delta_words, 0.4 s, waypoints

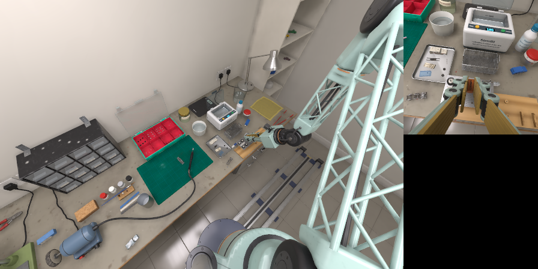R 321 854 555, -39 78 48, 78 0 63, 13. Base. Camera 1758, 0 83 56, 100 0 0

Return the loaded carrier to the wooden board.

R right 9 down 50 near 16 tipaway 0 close 13 B500500500
